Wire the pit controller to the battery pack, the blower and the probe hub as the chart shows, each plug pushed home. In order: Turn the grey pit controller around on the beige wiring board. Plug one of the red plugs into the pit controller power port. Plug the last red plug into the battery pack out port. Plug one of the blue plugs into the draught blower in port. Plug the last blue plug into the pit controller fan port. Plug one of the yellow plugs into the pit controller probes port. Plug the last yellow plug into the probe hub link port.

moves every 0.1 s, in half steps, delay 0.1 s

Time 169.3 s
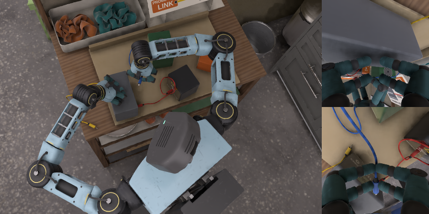C571 R501818392503600502590498457000t519494609i519507609m481512609r481490609e575769403 L477819378549576543434500575012t519514609i519486609m481486609r481514609e420787285

R513500470503590501500
R513504470503590501500
R512522473503582501500
R509542476502570499500
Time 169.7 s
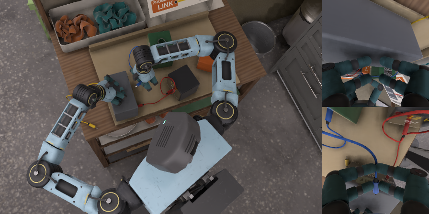C571 R503818388503600502561500421000t519494609i519507610m481512609r481490609e576769403 L477819378549576543434500575012t519514609i519486609m481486609r481514609e420787285

R506562484502546499500
R502572490
R502576495500508500500
R501576497
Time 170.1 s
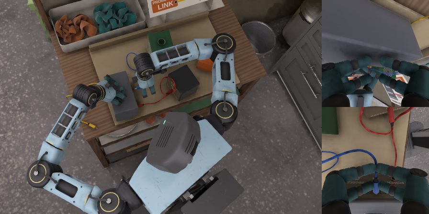C571 R504829385504600502532501405000t519494609i519507610m481512609r481490609e576774403 L476819378548576543434500575012t519514609i519486609m481486609r481514609e420787285

R502572499
R502564499
R501542497
hold
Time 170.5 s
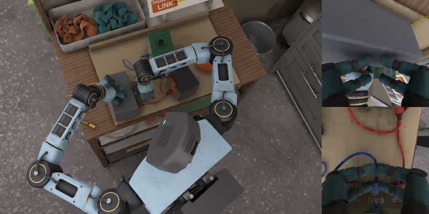C571 R504840385504600502532500405000t519494609i519507610m481512609r481490609e575778402 L477819378548576543434500575012t519514609i519486609m481486609r481514609e420787285

R501504497
hold
hold
R495500498499500507500 L501504497
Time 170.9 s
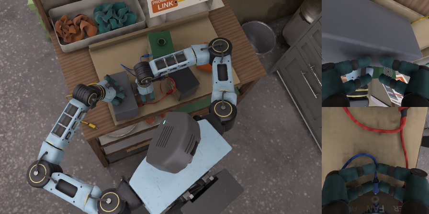C571 R504843385504600502532500405000t519494609i519507610m481512609r481490609e576779402 L477819378548576543434500575012t519514609i519486609m481486609r481514609e420787285

R488498497497502512500 L501510497
R485498496495502513500 L501514497
R484498494496502511500 L499518498
R487500495 L499524498
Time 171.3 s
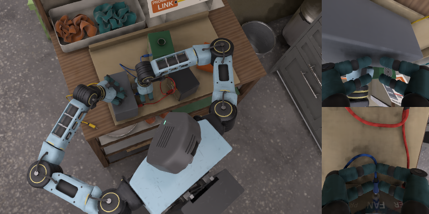C571 R502843384498600500531500405000t519494609i519507610m481512609r481490609e577779402 L477819378548576543434499575012t519514608i519486608m481486609r481514609e420787285

R487500495499500503500 L499528498
R488500497
R488500497 Lt500500501i500501501m500503499r500497499
Lt500497499i500504499m500506496r500494496
